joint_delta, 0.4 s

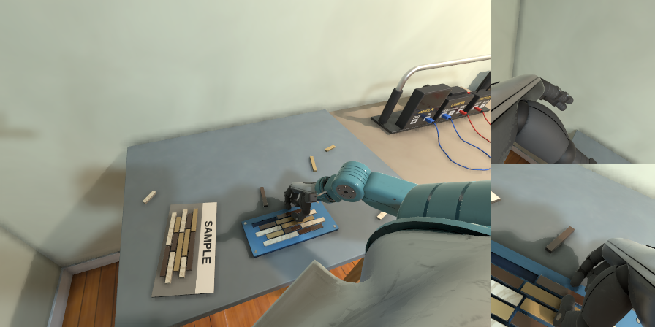R joints -41 48 22 124 45 -51 47, 299 -390 870, -1 38 -92, 90 -40 -18, 8, tips 18 29 106, 19 60 107, 6 44 66. L joints 97 28 -27 108 68 -103 107, 461 95 1454, 22 -83 -50, -94 -32 11, 96, tips 15 12 123, 21 -106 124, 4 -106 125. Torso joints 370. Base. Head -41 44. Camera 109 -53 1430, 54 -47 -70, -65 -76 0

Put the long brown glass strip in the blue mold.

R495499517512501486512504t500499500i499509501m500499505 B500500500 E500500
